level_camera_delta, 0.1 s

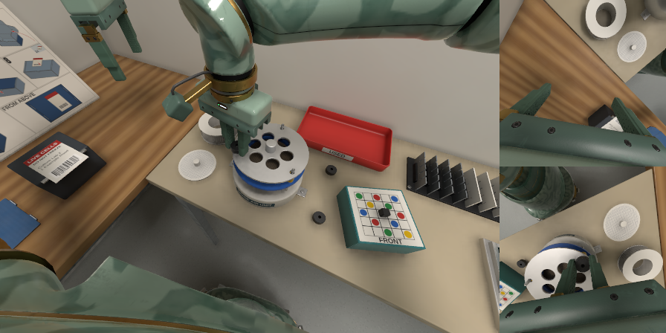R -25 276 238, -1 100 -1, -81 0 59, 23. L -268 201 421, 0 100 0, 6 0 -100, 110. Base. Head 17 56. Camera 407, 0 83 56, 100 0 0

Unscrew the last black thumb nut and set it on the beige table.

R501500502501439501486 L500500500 B500500500
